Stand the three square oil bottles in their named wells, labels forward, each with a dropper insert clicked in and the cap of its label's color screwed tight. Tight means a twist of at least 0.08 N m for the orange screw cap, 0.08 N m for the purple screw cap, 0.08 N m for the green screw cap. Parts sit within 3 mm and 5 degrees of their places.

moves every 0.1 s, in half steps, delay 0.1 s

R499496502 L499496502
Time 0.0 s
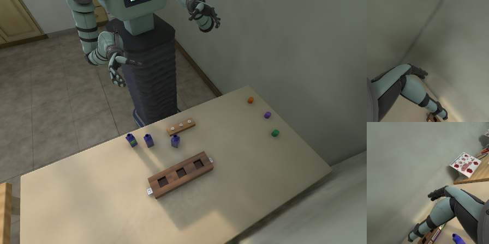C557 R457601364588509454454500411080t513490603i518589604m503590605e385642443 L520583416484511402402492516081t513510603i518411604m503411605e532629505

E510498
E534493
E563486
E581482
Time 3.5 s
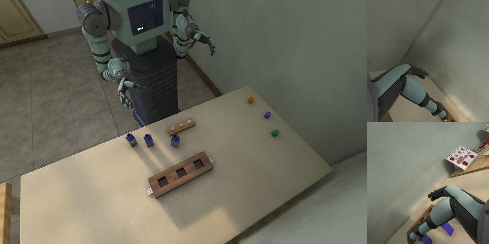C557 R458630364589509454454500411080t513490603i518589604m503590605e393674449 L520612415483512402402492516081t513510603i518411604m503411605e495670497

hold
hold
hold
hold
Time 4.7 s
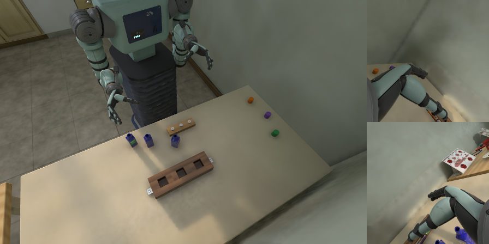C557 R448630338585509448448500415080t513490603i518589604m503590605e389674428 L513612385477512403403491523081t513510603i518411604m503411605e494670469

B547459476
B546460476
B543463478
B537468481
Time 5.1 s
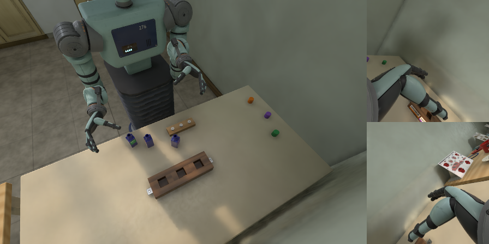C557 R433631309581509442441501419080t513490603i518589604m503590605e383674406 L502612350469512406405491530081t513510603i518411604m503411605e491670439

B530474484
B522481488
B512490494
hold
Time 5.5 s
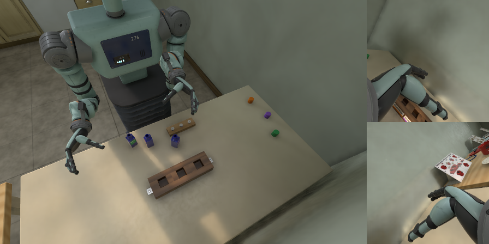C557 R427631298579509439439501421080t513490603i518589604m503590605e380674395 L498612337466512407406491533081t513510603i518411604m503411605e488670424

hold
hold
hold
hold
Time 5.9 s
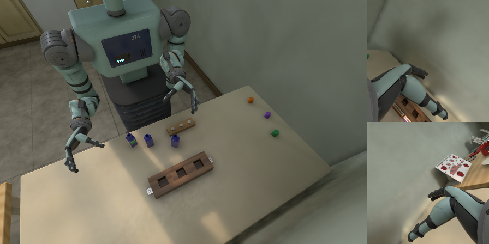C557 R428630300579509439439500421080t513490603i518589604m503590605e380674395 L498612339466512407406491533081t513510603i518411604m503411605e488670424

hold
hold
hold
hold
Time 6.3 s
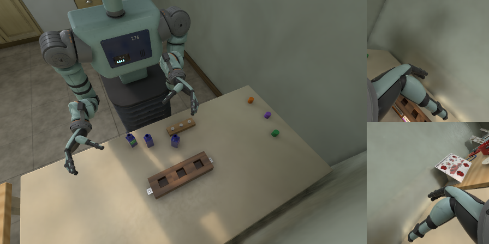C557 R428630299579509439439500421080t513490603i518589604m503590605e380674395 L498612339466512407406491533081t513510603i518411604m503411605e488670424

hold
Ri501500500
Ri502500500m501500500
Rm502500500
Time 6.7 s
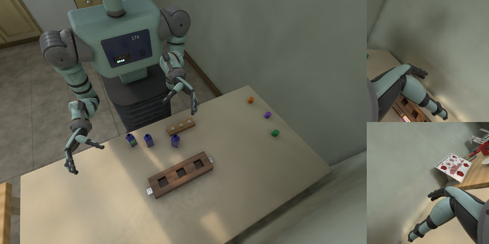C557 R428630299579509439439500421080t513490603i519589604m504590605e380674395 L498612338466512407406491533081t513510603i518411604m503411605e488670424

hold
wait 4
R506496502499498502500
R522498504500490507500
R546500508501480513500e499500474
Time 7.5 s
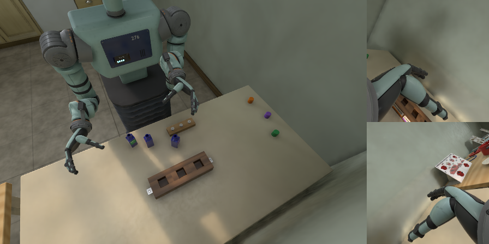C557 R429630299580510441440499420080t513490603i520589604m505590605e379674393 L498612339466512407406491533081t513510603i518411604m503411605e488670424

R571500514499468522500e502500462
R594500523495454531500e498498444
R612504536492442539500e494494429
R620508552485432548500e493488414
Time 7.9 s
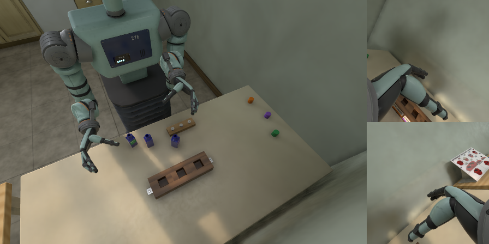C557 R447632304590525464466488407080t513490603i520589604m505590605e380673382 L498612339466512407406491533081t513510603i518411604m503411605e488670424

R619512571475420556500e493480404
R611520589466410562500e494472395
R590528601456402564500e496460386
R561536603448392566500e498448383
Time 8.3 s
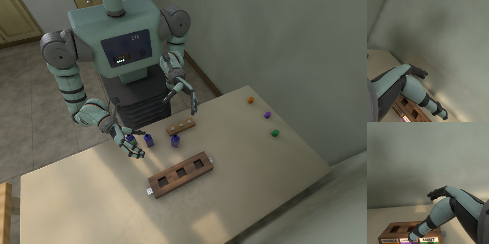C557 R472638322579561508534467412080t513490603i520589604m505590605e380668361 L498612339466512407406491533081t513510603i518411604m503411605e488670424

R530540598443386562500e501436382
R499540583442382557500e501424385
R472534563442378550500e501414392
R450522543448378541500e501404402
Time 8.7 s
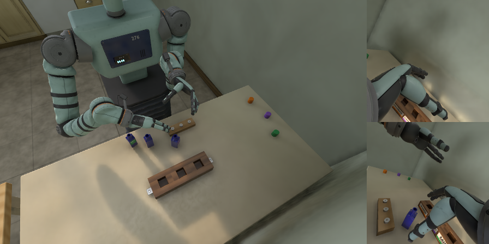C557 R475649342528594519596474488080t513490603i520589604m505590605e380652337 L498612339466512407406491533081t513510603i518411604m503411605e488670424

R436510523458382534500
R429496506469386527500
R431480493479394519500e498398437
R436470486489404515500e496398448
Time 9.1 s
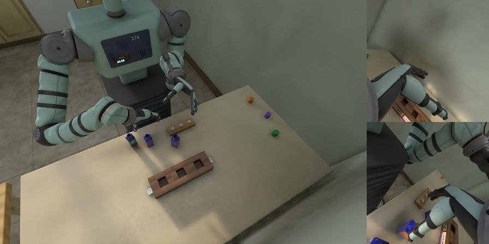C557 R460651345498600498571503570080t513490603i520589604m505590605e380632321 L498612339466512407406491533081t513510603i518411604m503411605e488670424

R443464484499416509500e495410462
R452460485505428504500e495422472
R461462486508442499500e494434481
R471466489510454497500e495446486
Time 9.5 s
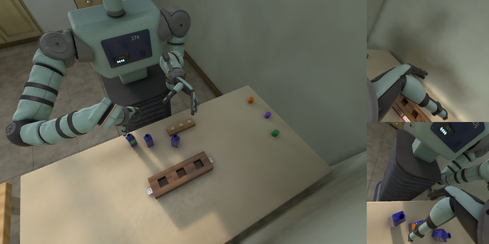C557 R448643341497600494519506598080t513490603i520589604m505590605e378615315 L498612339466512407406491533081t513510603i518411604m503411605e488670424

R477472494510466497500e499460492
R485482497507478497500e499474494
R493490500503490500500
hold
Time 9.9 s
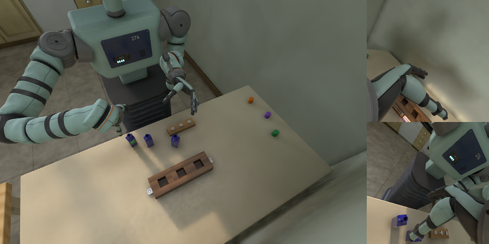C557 R444639339501600500496500600080t513490603i520589604m505590605e377609314 L498612339466512407406491533081t513510603i518411604m503411605e488670424

hold
hold
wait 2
R502494504
hold
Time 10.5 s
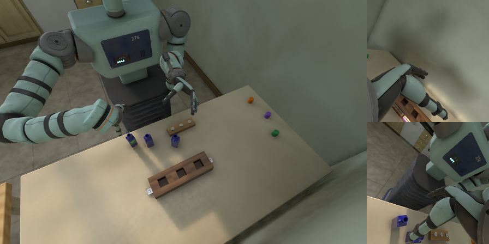C557 R444638339500600500496500600080t513490603i520589604m505590605e377608314 L498612339466512407406491533081t513510603i518411604m503411605e488670424

R499496504
hold
hold
R502514501t500502501i500495501m500498500
